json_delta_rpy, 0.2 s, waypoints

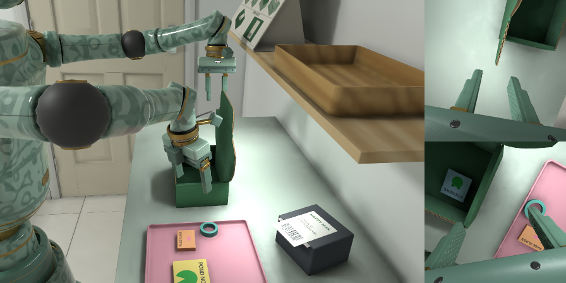R 538 -145 907, 17 13 -98, 62 -79 0, 87. L 639 173 1006, 0 -20 -98, -100 0 0, 36. Base. Camera 467 -878 1366, 14 89 -43, 99 -14 3

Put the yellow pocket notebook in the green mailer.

{"right": {"position": {"x": -2.8, "y": -25.5, "z": -1.6}, "rotation": {"roll": -0.2, "pitch": 0.3, "yaw": 9.1}, "grip": 0.82}, "left": {"position": {"x": -0.1, "y": 0.0, "z": 0.0}}}
